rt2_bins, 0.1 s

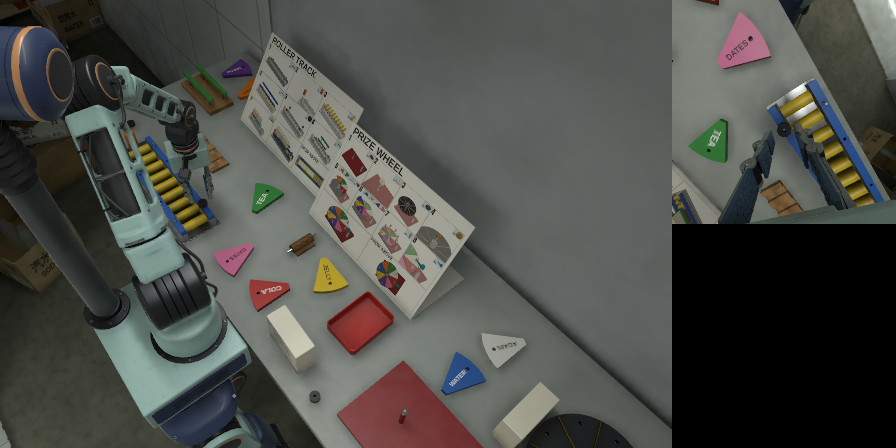R 252 399 103, 0 1 -100, -95 30 0, 34. Base. Camera -43 -543 1223, 37 46 -80, 79 -62 1

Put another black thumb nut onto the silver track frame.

0 128 128 128 128 128 128 192 127 130 128
